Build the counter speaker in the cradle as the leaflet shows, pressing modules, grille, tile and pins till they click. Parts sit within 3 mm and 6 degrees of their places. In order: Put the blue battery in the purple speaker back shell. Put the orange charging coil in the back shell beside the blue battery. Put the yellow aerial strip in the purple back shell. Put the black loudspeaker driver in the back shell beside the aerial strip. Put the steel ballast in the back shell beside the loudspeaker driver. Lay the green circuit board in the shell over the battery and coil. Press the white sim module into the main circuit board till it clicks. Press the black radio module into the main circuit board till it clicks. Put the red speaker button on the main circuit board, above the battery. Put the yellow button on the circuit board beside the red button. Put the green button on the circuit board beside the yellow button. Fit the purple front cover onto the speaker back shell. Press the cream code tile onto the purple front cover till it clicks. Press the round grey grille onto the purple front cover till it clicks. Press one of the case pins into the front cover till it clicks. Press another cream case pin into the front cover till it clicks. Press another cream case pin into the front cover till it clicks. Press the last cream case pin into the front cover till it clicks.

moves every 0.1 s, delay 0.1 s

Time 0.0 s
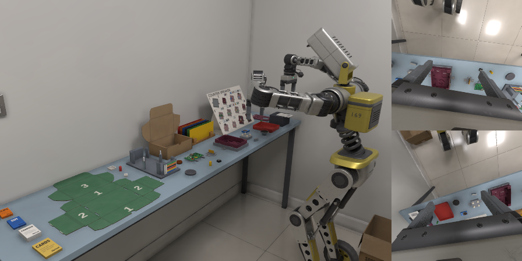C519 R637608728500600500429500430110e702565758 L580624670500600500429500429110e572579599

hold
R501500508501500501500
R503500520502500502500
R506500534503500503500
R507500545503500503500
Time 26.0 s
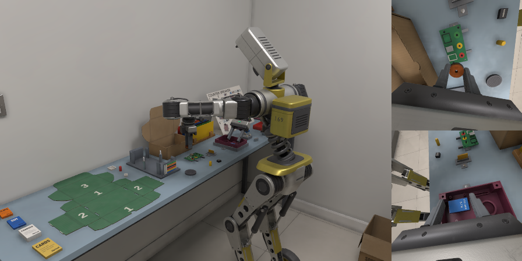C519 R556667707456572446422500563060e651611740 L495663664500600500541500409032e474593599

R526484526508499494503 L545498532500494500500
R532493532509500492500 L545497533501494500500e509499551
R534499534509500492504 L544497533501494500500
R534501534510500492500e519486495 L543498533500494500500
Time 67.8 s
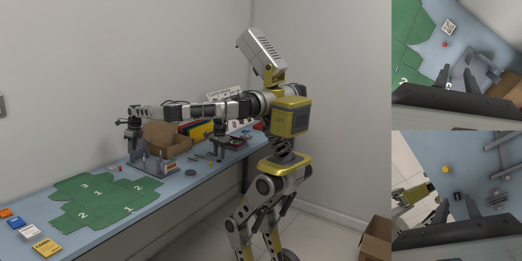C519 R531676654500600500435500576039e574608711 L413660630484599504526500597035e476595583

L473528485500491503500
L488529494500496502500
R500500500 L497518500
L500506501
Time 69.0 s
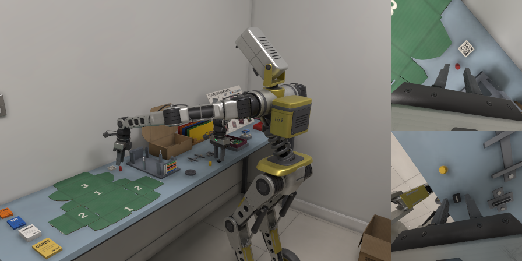C519 R531681655500600500438500579039e574611710 L403672624480598503515500599035e475600589

hold
hold
R500500500500501500461
hold
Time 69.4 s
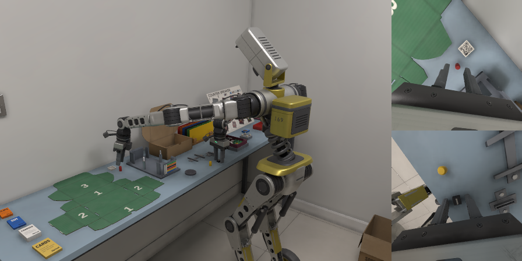C519 R531682655500600500438500579039e574611710 L403672624480598503515500599035e475600589

R500500500500500500500
hold
hold
hold
R500487500
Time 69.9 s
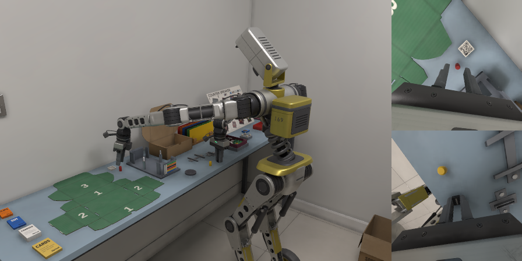C519 R531682655500600500439500579017e574611710 L403672624480598503515500599035e475600589

R500473501500501500500
R503462506500506500500
R506460513500513500500
R511471525500525500500
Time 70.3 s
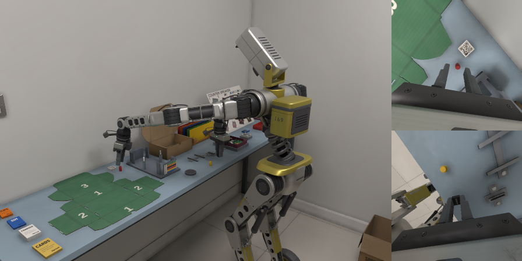C519 R533667657500600500447500585017e576604715 L403672624480598503515500599035e475600589

R515485534500535500500
R516494537500540499500
R515498534500542499500
R514499530500542500500
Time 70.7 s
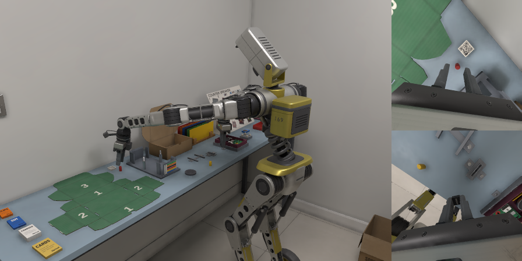C519 R538663671500600500493500600017e586602726 L403672624480598503515500599035e475600589

R513499529500542500500
R512499528500542499500
R512498528500542499500
R512498527501542500500
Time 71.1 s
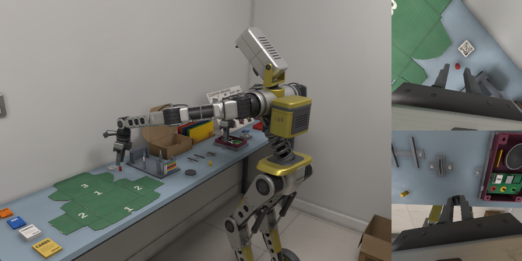C519 R544662685500600500560500580017e597603734 L403672624480598503515500599035e475600589

R512499527501541500500
R512499528500541500500
R512498528500542500500
R513498528500542500500
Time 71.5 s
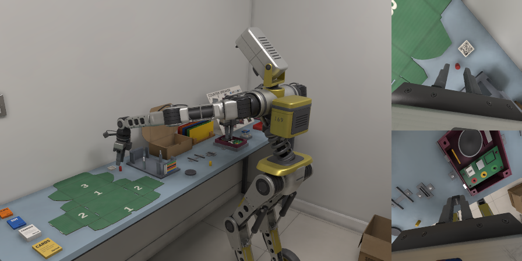C519 R549662695500600500593500537017e608604739 L403672624480598503515500599035e475600589

R513498529500542500500
R514499532500542500500
R515500534500541499500
R515507535500538500500
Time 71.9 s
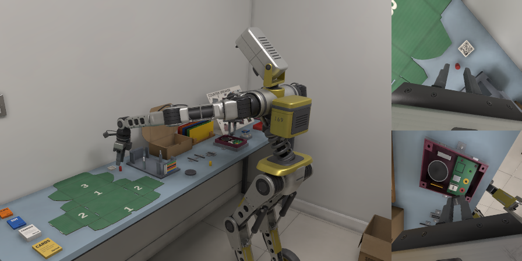C519 R555661709500600500597500475017e621605742 L403672624480598503515500599035e475600589

R514515532500533500500
R510521521500521500500
R504523509500509500500e505506499
R501515502
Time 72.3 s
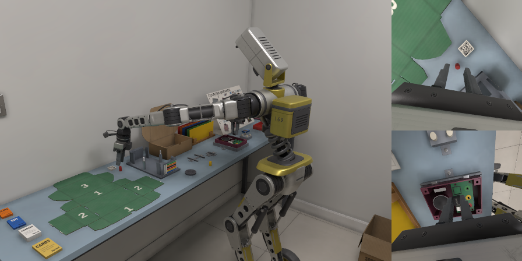C519 R560669720500600499578500438017e628608742 L403672624480598503515500599035e475600589

R500505500
hold
hold
R501503499 L500504502
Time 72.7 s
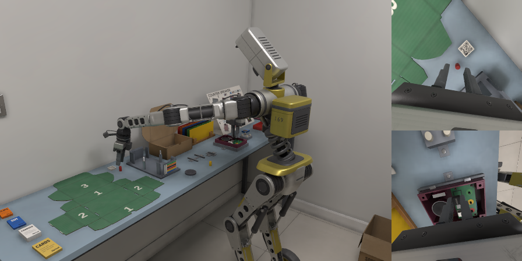C519 R560671720500600500578500438017e628608742 L403672624480598503515500599035e475600589

R502507499 L500509504
R502509500 L500513503500500499500
R501508500 L500514501
R500506500 L500512500
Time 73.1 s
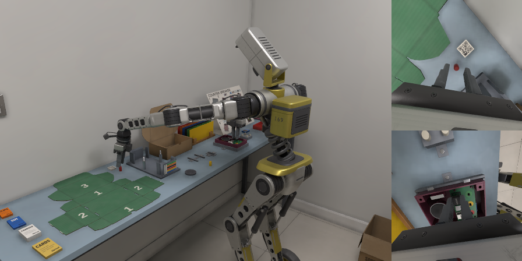C519 R561674720500600499578500438017e629609742 L403676625481598503515500599035e475602592

R500504500 L500508500
R500503500 L500504501
R500502500
hold
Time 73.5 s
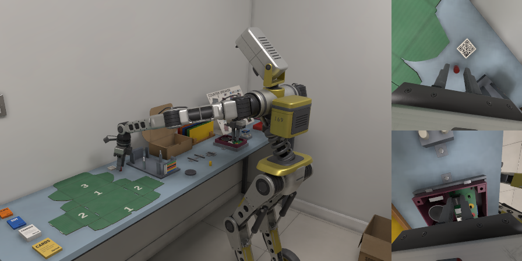C519 R561675720500600500578500438017e629610742 L403679626481598503515500599035e475604593

L500500500500500500465
hold
hold
hold
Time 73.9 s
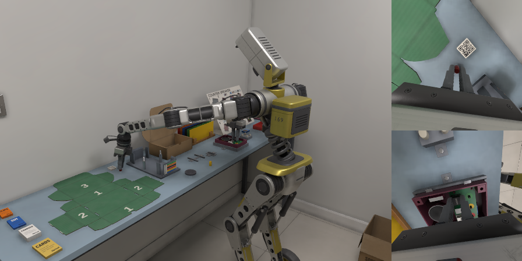C519 R561675720500600500578500438017e629610742 L403679626481598503515500599013e475604593

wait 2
R500505500
R501508500
R501511500
R501514500500501499500
hold
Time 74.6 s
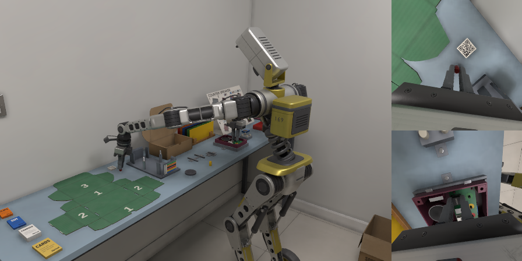C519 R560675720499600500578501438017e629610742 L403679625481598503515500599013e475603593

hold
R501508500
R501504500500500500500
R501503500
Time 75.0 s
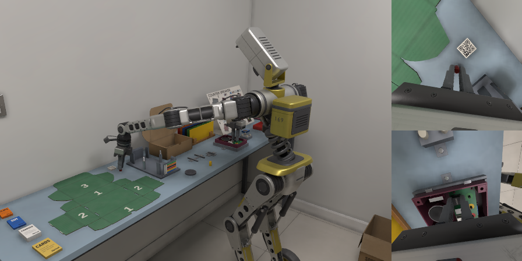C519 R560675720500600500578500438017e629610742 L403679626481598503515500599013e475604593

R501501500
hold
hold
R500501500500500500510 L500487500
R500500501500500500508 L501473500
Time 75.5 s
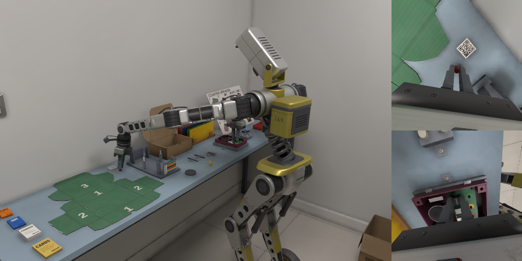C519 R561675720500600500578500438019e629610742 L403677626481598503515500599013e475602592

L506462503500501501500
R500497500 L513458507500504501500
R500487500 L526464515500507502500e503480473
R500476500 L538474521501510503500e505484470
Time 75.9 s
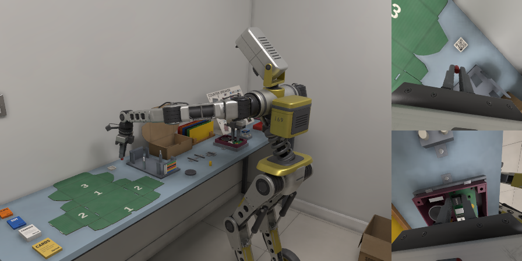C519 R561673720500600500578500438025e629609742 L409661629479598504520500598013e476594582

R501467503500498500500 L546485525501512503500
R503464507500495499509 L548493526501513502500
R506469520500486499500 L549496527501514502500
R510475532500476500511 L550497527502515502500
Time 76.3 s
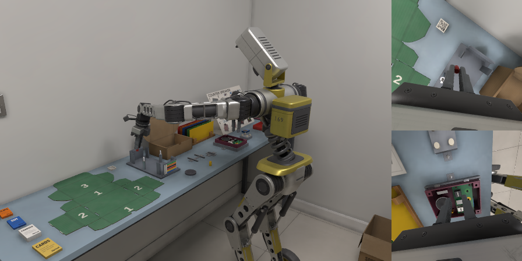C519 R562659724500600500584500446034e631602743 L429656640475596510539501592013e478592573

R513477541500468500500 L551498527501515501500
R514478543500464500500 L551499527500516500500
R512482538500469500500 L551500526500517499500
R509486529500479500500 L551500525500517499500e496498508
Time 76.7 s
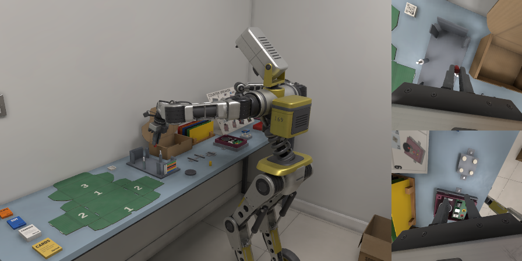C519 R567650742500600500600500490036e640597744 L451655652477596516559500580013e478592573

R505492516500489500500e504496500 L551501525500518499500e496496514
Re502498500 L551502526500518499500
L551503525499518498500
L551503524498518498500
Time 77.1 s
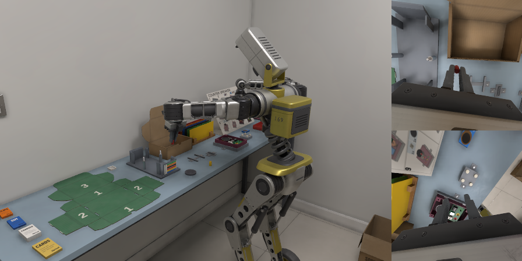C519 R569648746500600500600500500036e641596744 L476656664485597521581500559013e476591581

L551504524498519498500
L551505524499519499500
L551505524499518499500
L550504524498518499500e499500544
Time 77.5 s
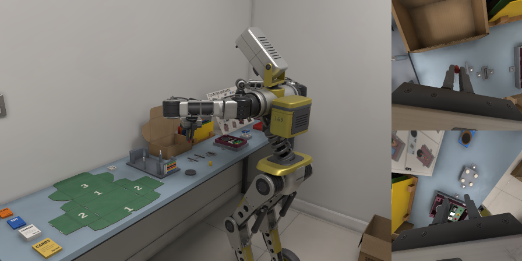C519 R569648746500600500600500500036e641596744 L496658674491597522593500537013e474592596

L550504525498518499500e501499546
L550504525499518499500e505501547
L551504525499517499500e509502548
L551503525499517500500e514503550
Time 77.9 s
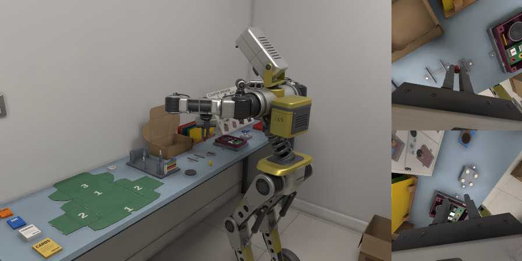C519 R569648746500600500600500500036e641596744 L518659685498598521599500511013e476592617

L550504525499517500500e517504548
L550504525500516499500e521505546
L550503525500515499500e525505545
L549504524500515500500e528504543
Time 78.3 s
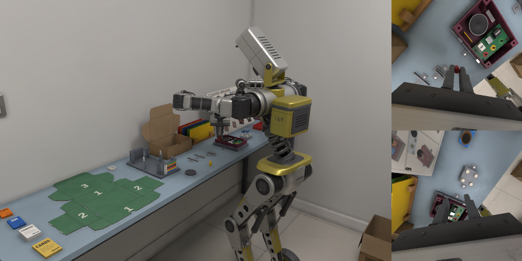C519 R569648746500600500600500500036e641596744 L540661696503598519599499487013e485594638

L544506522500514500500
L537508519500512500500
L525512513500508500500
L514515507500504500500
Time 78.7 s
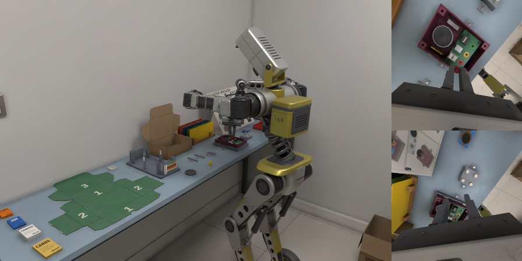C519 R569648746500600500600500500036e641596744 L556666704506598518595500469013e496597651

L506510503
hold
hold
hold
L500502499
